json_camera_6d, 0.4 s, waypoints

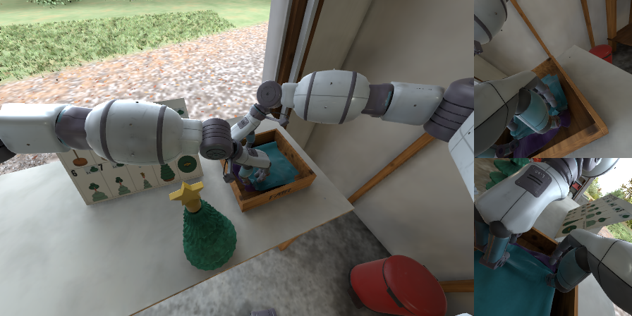R 11 -20 674, -1 63 78, -93 28 -24, 23, tips 21 36 153, 30 79 154, 6 80 154. L 60 77 604, -1 63 78, -93 27 -23, 22, tips 21 -37 153, 30 -79 154, 6 -80 155. Base. Head -10 50. Camera 565, 0 -64 -77
{"right": {"position": [0.011, -0.020, 0.674], "rotation": [0.366, 0.725, -0.584, -0.930, 0.275, -0.242], "gripper": 0.023, "thumb": [0.021, 0.036, 0.153], "index": [0.030, 0.079, 0.154], "middle": [0.006, 0.080, 0.154]}, "left": {"position": [0.060, 0.077, 0.604], "rotation": [0.356, 0.728, -0.585, -0.934, 0.273, -0.229], "gripper": 0.022, "thumb": [0.021, -0.037, 0.153], "index": [0.030, -0.079, 0.154], "middle": [0.006, -0.080, 0.155]}, "base": [0.000, 0.000, 0.000], "head": [-0.181, 0.881]}

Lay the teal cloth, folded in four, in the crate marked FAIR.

{"right": {"position": [0.018, -0.081, 0.601], "rotation": [0.366, 0.725, -0.583, -0.931, 0.275, -0.242], "gripper": 0.023, "thumb": [0.021, 0.036, 0.153], "index": [0.030, 0.080, 0.154], "middle": [0.005, 0.080, 0.154]}, "left": {"position": [0.068, 0.015, 0.533], "rotation": [0.356, 0.729, -0.585, -0.934, 0.273, -0.229], "gripper": 0.022, "thumb": [0.021, -0.037, 0.153], "index": [0.030, -0.079, 0.154], "middle": [0.006, -0.080, 0.155]}, "base": [0.000, 0.000, 0.000], "head": [-0.180, 0.881]}
